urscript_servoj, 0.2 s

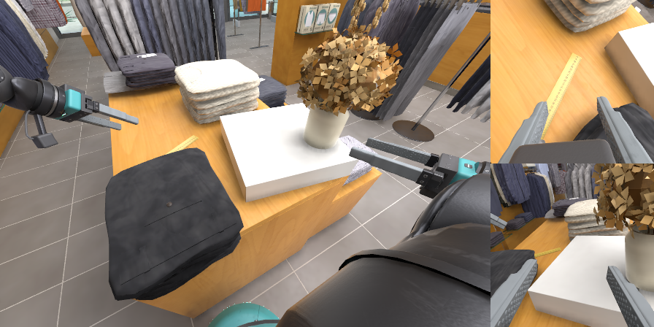R joints -30 5 88 136 -69 83 -29, 200 -368 248, 95 24 -18, 19 -94 -27, 80. L joints 69 23 -46 62 79 -74 -3, 603 51 197, 33 -59 -74, -55 -75 36, 56. Torso joints 197. Camera 80 -38 483, 60 -33 -73, -48 -88 0
servoj([-0.5186, 0.0948, 1.5278, 2.3820, -1.2046, 1.4463, -0.5077]) # right
rq_move(0) # right
servoj([1.2000, 0.4060, -0.8074, 1.0861, 1.3804, -1.2863, -0.0469]) # left
rq_move(76) # left
set_torso([0.197])

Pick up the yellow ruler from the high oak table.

servoj([-0.5188, 0.0958, 1.5275, 2.3807, -1.2042, 1.4468, -0.5079]) # right
servoj([1.2999, 0.3246, -0.8633, 0.8464, 1.3740, -1.3455, -0.5131]) # left
